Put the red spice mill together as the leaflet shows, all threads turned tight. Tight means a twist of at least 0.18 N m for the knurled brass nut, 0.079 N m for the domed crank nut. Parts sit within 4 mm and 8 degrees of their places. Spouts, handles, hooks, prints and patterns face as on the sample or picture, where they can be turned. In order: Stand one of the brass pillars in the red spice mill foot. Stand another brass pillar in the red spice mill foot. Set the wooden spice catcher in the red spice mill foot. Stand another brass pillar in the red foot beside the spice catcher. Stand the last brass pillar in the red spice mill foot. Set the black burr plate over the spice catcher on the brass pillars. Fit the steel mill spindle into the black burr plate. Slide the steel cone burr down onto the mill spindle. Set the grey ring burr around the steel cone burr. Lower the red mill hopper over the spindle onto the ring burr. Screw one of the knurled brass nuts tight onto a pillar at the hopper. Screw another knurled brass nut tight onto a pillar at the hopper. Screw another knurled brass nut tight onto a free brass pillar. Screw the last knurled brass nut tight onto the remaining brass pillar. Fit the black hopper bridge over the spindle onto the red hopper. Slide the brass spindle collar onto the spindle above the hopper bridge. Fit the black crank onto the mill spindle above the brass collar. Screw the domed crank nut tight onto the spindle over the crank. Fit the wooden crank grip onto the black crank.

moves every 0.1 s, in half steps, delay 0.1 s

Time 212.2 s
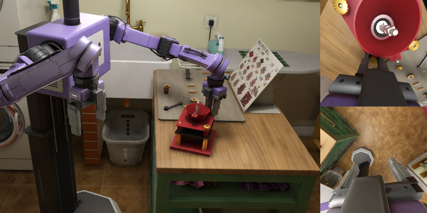C529 R455638470500600500447500415094e380621464 L563684578500600500438500579029e515637646

L494500501499576502494e498512496
L496500502500606500500
L499500502500626500494e494518494
L499500502500632500500
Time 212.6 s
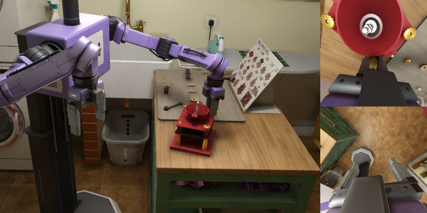C529 R455638470500600500447500415094e381622464 L563684578500600500474500597025e515638646

L498500499500634500500e494518491
L499500497500630500494
L498500496500596500494
L499500494500558500500
